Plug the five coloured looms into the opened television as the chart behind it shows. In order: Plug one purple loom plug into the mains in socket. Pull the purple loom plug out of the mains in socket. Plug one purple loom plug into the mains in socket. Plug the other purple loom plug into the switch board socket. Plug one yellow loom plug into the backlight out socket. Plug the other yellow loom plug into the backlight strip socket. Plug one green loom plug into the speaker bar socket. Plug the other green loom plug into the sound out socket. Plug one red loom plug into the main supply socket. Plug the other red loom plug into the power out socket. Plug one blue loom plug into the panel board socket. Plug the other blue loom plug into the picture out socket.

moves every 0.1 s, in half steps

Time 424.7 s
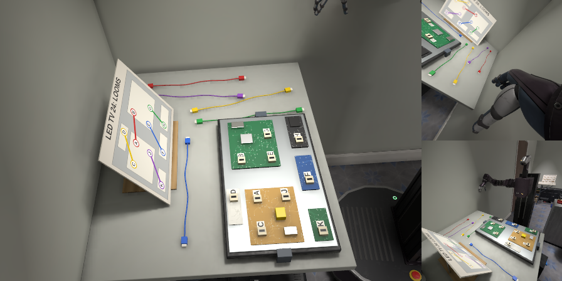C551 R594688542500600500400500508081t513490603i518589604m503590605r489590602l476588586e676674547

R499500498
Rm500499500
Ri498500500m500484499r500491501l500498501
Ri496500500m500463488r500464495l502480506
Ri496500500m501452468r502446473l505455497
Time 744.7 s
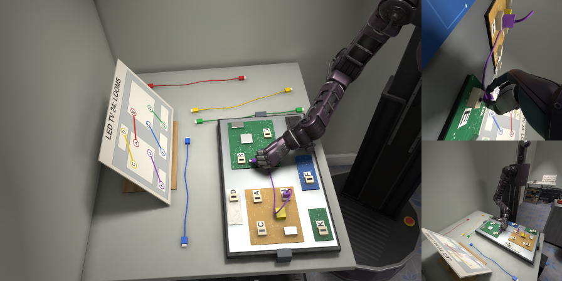C551 R521744426429561535454497411000t509531603i522545605m506536557r492533551l482533546e599704486

Rt508515494i495485492m500500497r500500498l500500498
Rt510516494i495485492r500500498
R501500498500500500500
Rt512516494i499484493m500501498r500501498l500501499
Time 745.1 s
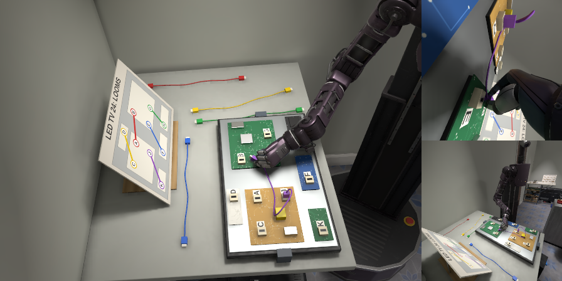C551 R521744426429561535454497411001t514529604i513548605m506536554r492533549l482533544e599704486

R499494498t508518493i503486494
Rt502518493
hold
Rt497517494i502485494r500501499l500501499
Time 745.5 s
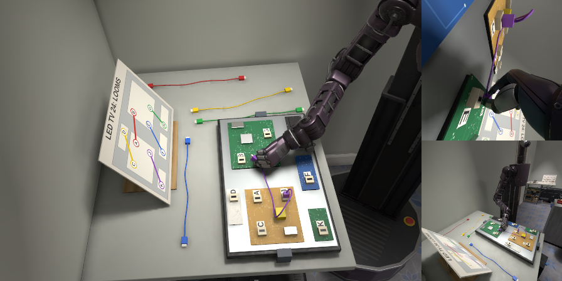C551 R521744426429561535454497411001t519530604i515549605m506537553r492534548l482534544e599704486

Rt498512496i501488496
Rt500504499i500496499l501500500
Rt502499500i500501500r500499501l500499501
Rt502496500i500502500
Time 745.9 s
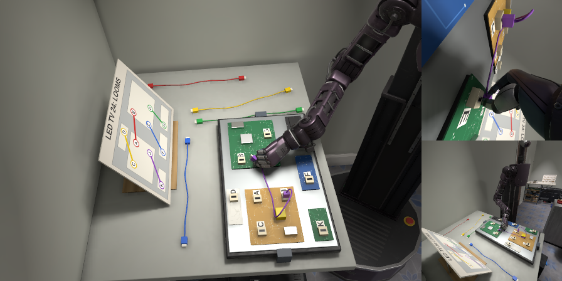C551 R521744426429561535454497411003t518529604i514551606m506537553r492534548l482534544e599704486

Rt501495500i500504500
Rt497491500i499508499m500499504r500500503l500500501
Rt496493500i499507500m500499506r500499503l501499504
Rt495496500i499505500m500498506r500499503
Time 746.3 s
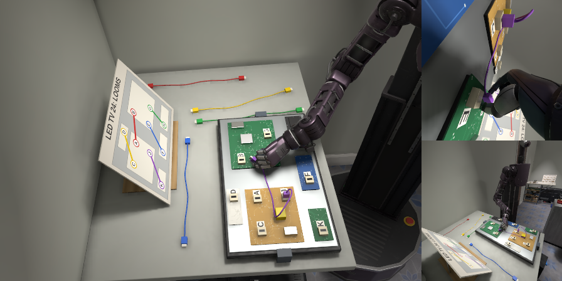C551 R521744426429561535454497411014t516521604i514558605m506536557r492533551l482533546e599704486

Rm500500505r500500504
Ri499500500m500501504
Rr500501503l500500502
Rt499500500m500500502
hold
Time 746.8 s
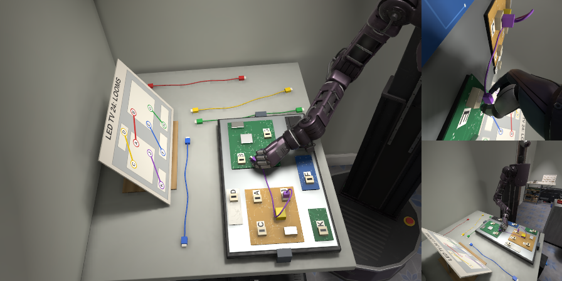C551 R521744426429561535454497411015t513520604i513558605m506536562r492534555l482533549e599704486

Rl500500501
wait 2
R502504499501498498500
R503508497501498496500
R501508496500496494500
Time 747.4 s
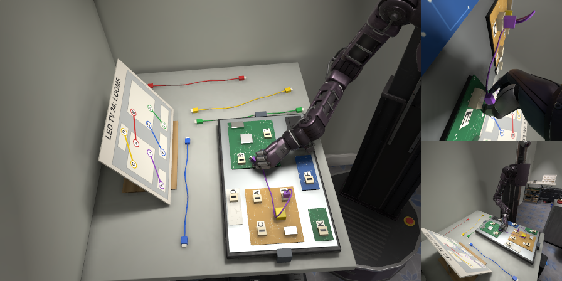C551 R522745426430562534455498411015t513520604i513558605m506536562r492534555l482533550e598704487

R499504496
hold
R501500498501500498500
R502500499
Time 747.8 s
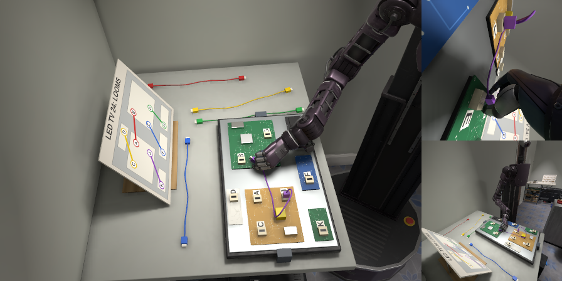C551 R521745426431564533456499410015t513520604i513558605m506536562r492534555l482533550e597703487

hold
hold
Rt500505500i500495500
hold
Ri500494500
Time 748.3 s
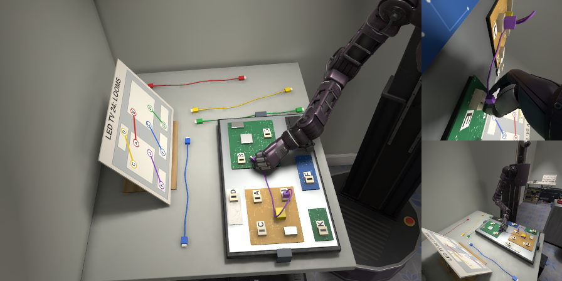C551 R521746426431564533456499410010t513523604i513555606m506536562r492534555l482533550e597703487

Rt500504500i501494500
Rt500504500i501494500
Ri501494500
Rt499504500i500494500
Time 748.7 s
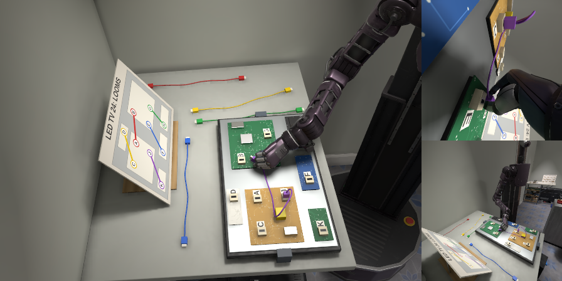C551 R521746426431564533456499410003t513527605i513550606m506536562r492534555l482533550e597703487

Rt500502500i500496499
Rt500507498i501493497m500500498r500500499l500500499
Rt501510496i502490495m500500497r500500497l501500498
hold
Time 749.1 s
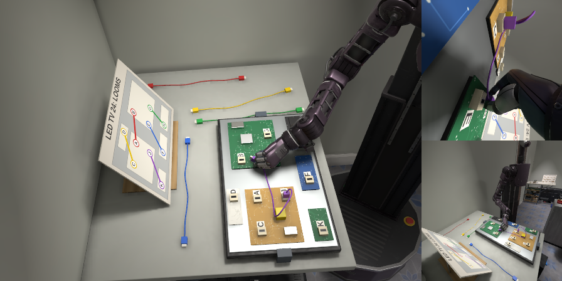C551 R521746426431564533456499410002t513527605i513548605m506536561r492534554l482533549e597703487

Rt501512497i502489497m500500497l501500498
Rm500500497r499500498l500500498
Rr499500498l500500498
Rt502511497m500500497r500500498l500500498
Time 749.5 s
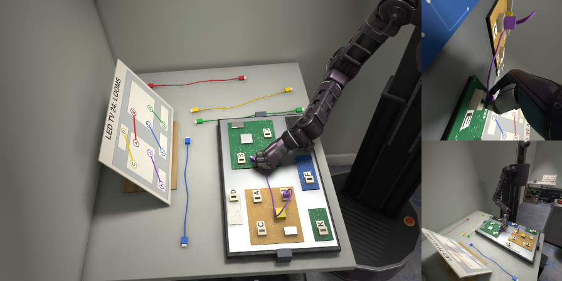C551 R521745426431564533456499410001t512528605i514548606m506536557r492534551l482533547e597703487

Rm499499500r500500498
Rm499500502
hold
Rm500500502
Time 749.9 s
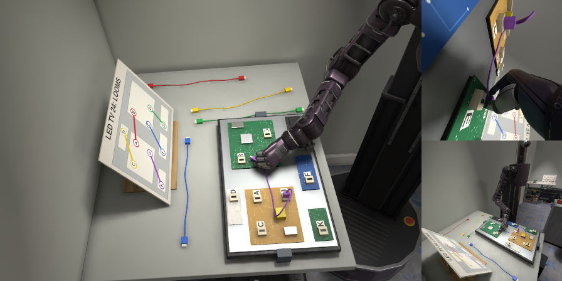C551 R521745426431564533456499410001t513528605i514548606m505536558r492534550l482533545e597703487

Rm500500502
Rm500500502
Rm500500502
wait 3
R501494498
R501484498
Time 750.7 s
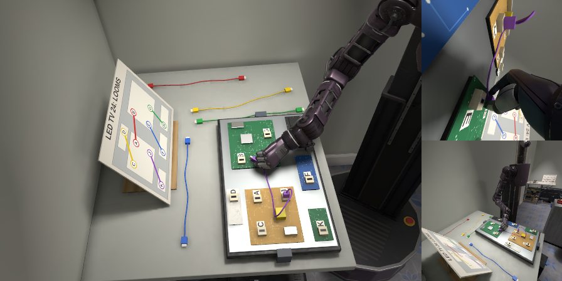C551 R521745426431564533456499410001t513528605i514548606m505536561r492534550l482533545e597703487

R501474498
R501468498
R501470498
R501476498
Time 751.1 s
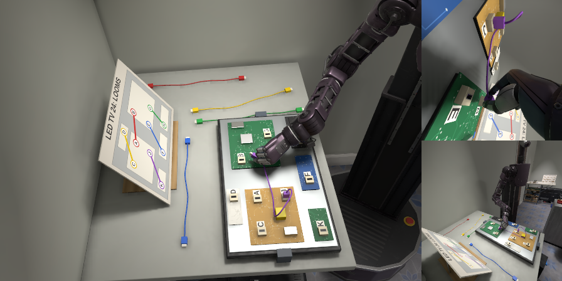C551 R521740425431564533456499410001t513528605i514548606m505536561r492534550l482533545e595702489

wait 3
Rm500499501
Rm500500502
hold
Rm500500502
hold
hold
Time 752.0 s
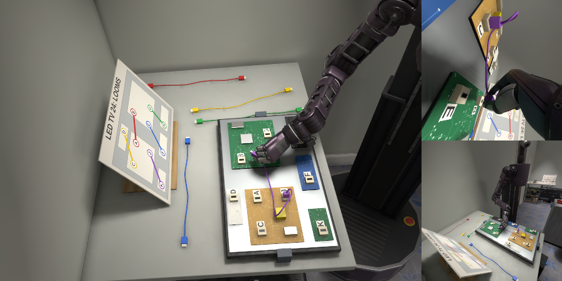C551 R521738425431564533456499410000t513528605i514548606m505534565r492534550l482533545e595702489

Rm500499501
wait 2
Rm500500501
Rm500501503
hold
Rm500501503
Rm500501503
hold
Rm500501503
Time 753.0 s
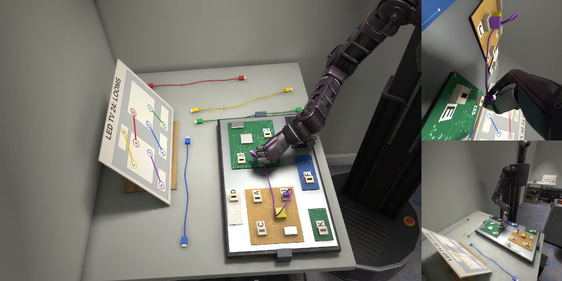C551 R521738425431564533456499410001t513528605i514548606m505536570r492534550l482533545e595702489

hold
hold
Rm500498500
hold
hold
Rm500498500
Rm500498500
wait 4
R502490499m500498500
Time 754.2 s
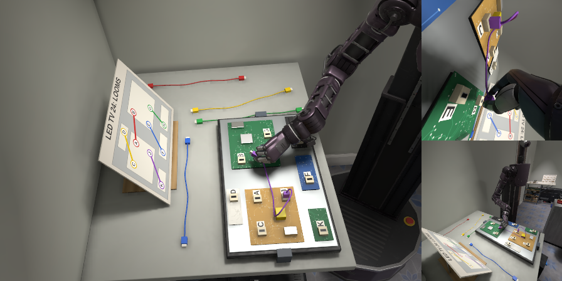C551 R521738425431564533456499410000t513528605i514548606m505533571r492534550l482533545e595702489

R501480498
R497470497496496499500m500498500
R493462494492492498500m500499501
R486464492485488495500
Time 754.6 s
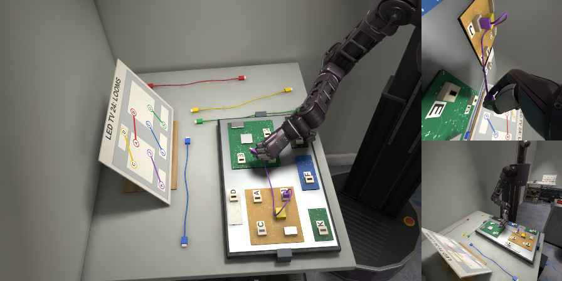C551 R521733425430565530458497409000t513528605i514548606m505531571r492534550l482533545e592701491

R479470485477484493500m500499501
R479476479474478490500
R480480477472476487500
R487482475473476486500
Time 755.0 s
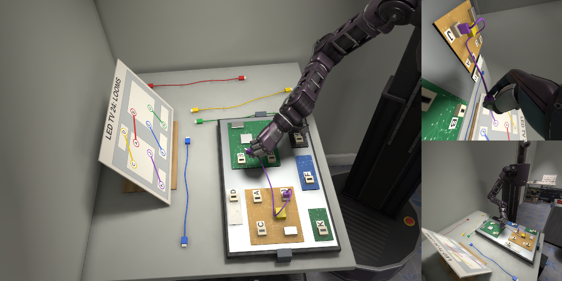C551 R516728420433573508471483406000t513528605i514548606m505530572r492534550l482533545e583695498

R494482473474476482500
R503480470475474478500
R508478467478474477500
R517478463481474473500
